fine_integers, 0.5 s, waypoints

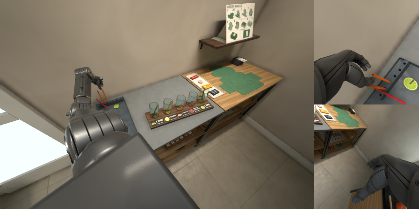R 387 -389 1310, 0 0 -100, 100 0 0, 81, tips 13 -10 103, 18 89 104, 3 90 105, -11 90 102, -24 88 86. L 183 828 1076, 0 0 -100, -48 -88 0, 24, tips 13 -21 105, 20 -58 105, 5 -58 105, -8 -34 56, -18 -32 50. Base. Head 50 48. Camera 102 61 1585, 43 51 -74, 76 -64 0
38675,-38905,131047,-22205,-22202,11,8060,1253,-1036,10329,1775,8900,10427,331,8963,10528,-1055,8991,10218,-2367,8784,8576,18338,82772,107617,-30407,7826,9,2433,1262,-2080,10454,1983,-5779,10549,539,-5767,10493,-799,-3370,5584,-1812,-3245,4992,0,0,0,8704,8391

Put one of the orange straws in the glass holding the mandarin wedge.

38671,-38916,131044,-22205,-22203,0,8060,1252,-1034,10329,1776,8898,10428,330,8961,10529,-1056,8989,10218,-2368,8783,8577,18251,82947,103882,-30455,7841,-110,715,1272,-2994,10456,1987,-4669,10559,538,-5026,10497,-799,-3372,5596,-1784,-3257,4923,12,2,0,8700,8390
